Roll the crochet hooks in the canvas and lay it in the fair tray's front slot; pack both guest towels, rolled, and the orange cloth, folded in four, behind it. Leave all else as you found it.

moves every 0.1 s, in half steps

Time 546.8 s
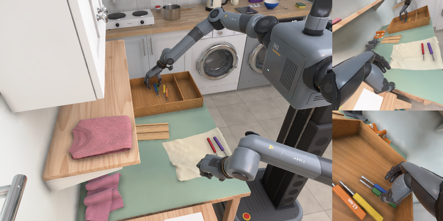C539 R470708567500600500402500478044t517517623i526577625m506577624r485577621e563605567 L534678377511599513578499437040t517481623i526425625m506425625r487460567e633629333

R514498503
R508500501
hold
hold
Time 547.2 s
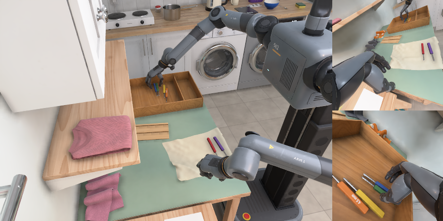C539 R472708567500600500402500478044t517517623i526577625m506577624r485577621e564604568 L534678377511599513578500437040t517481623i526425625m506425625r487460567e633629333

R502502500
R502504500
R502506502500502500500
R504508502
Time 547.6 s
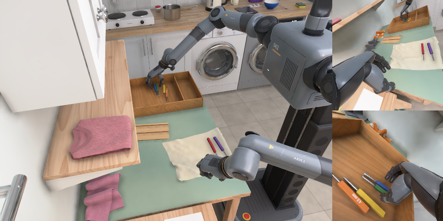C539 R472709567500600500402500479044t517517623i526577625m506577624r485577621e564604568 L534678377511599513578500437040t517481623i526425625m506425625r487460567e633629333

R504510502500504500500
R504512502
R502510500500502500500
R504510502500502500500
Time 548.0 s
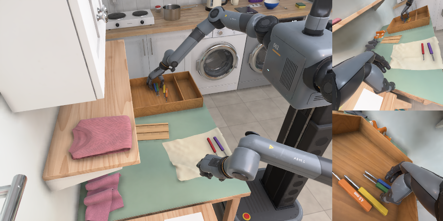C539 R473711568500600500402500481044t517517623i526577625m506577624r485577621e563604567 L534678377511599513578500437040t517481623i526425625m506425625r487460567e633629333

R502506502500502500500
R502504500500502500500
hold
hold
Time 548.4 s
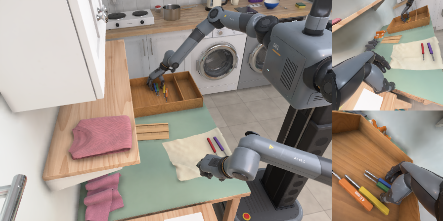C539 R473712568500600500402500482044t517517623i526577625m506577624r485577621e562604566 L534678377511599513578500437040t517481623i526425625m506425625r487460567e633629333

hold
Rt500504500i500496500m500496500r500496500
Rt500503500i500499500m500499500
Rt499500500r500499500
Rt500499500i500499500m500500501r500498500
Rt500504500i500497500m500498500r500499500
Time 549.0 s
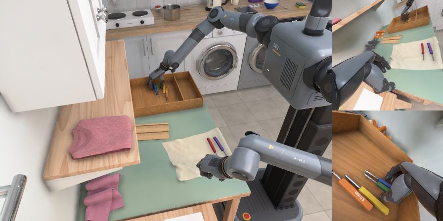C539 R473712568500600500402500482041t517518623i526575625m506576625r485574621e562604566 L534678377511599513578500437040t517481623i526425625m506425625r487460567e633629333

Rt500502500m500497500
Rt500503500m500499500
Rt500499500m500499500
Rt500502500i500499500r500496500
Rt500499500r500499500
